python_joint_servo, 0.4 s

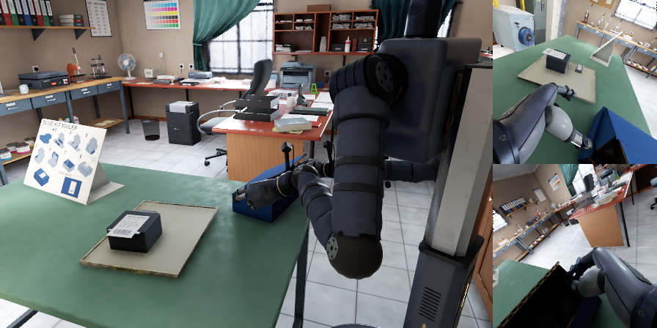R joints -13 14 -34 109 -57 -43 142, 470 -83 914, 72 55 -42, 61 -79 0, 0, tips 19 38 124, 24 54 125, 6 52 126, -10 43 56, -22 42 50. L joints -27 33 -24 134 -34 -62 131, 395 217 951, 67 -40 -62, -48 -88 5, 92, tips 15 9 124, 24 -98 126, 7 -98 126, -10 -40 66, -22 -39 60. Torso joints 820. Base. Camera -256 871 1425, 67 -64 -37, -70 -72 -1
right.servo_j([-0.228, 0.251, -0.601, 1.899, -0.986, -0.749, 2.478])
right.gripper.move(0.000)
right.move_thumb(0.019, 0.038, 0.124)
right.move_index(0.024, 0.054, 0.125)
right.move_middle(0.006, 0.052, 0.126)
right.move_ring(-0.010, 0.043, 0.056)
right.move_little(-0.022, 0.042, 0.050)
left.servo_j([-0.464, 0.574, -0.417, 2.334, -0.602, -1.080, 2.280])
left.gripper.move(0.092)
left.move_thumb(0.015, 0.009, 0.124)
left.move_index(0.024, -0.098, 0.126)
left.move_middle(0.007, -0.098, 0.126)
left.move_ring(-0.010, -0.040, 0.066)
left.move_little(-0.022, -0.039, 0.060)
torso.move(0.820)
base.move(0.000, 0.000, 0.000)

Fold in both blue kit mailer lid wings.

right.servo_j([-0.226, 0.255, -0.600, 1.892, -0.978, -0.744, 2.479])
right.move_thumb(0.018, 0.054, 0.117)
right.move_index(0.022, 0.047, 0.123)
right.move_middle(0.006, 0.045, 0.123)
right.move_ring(-0.010, 0.044, 0.056)
left.servo_j([-0.137, 0.925, -0.451, 2.289, 0.087, -1.082, 1.854])
left.gripper.move(0.090)
left.move_thumb(0.015, 0.005, 0.125)
left.move_index(0.024, -0.099, 0.126)
left.move_middle(0.007, -0.099, 0.125)
left.move_little(-0.021, -0.039, 0.060)
torso.move(0.821)
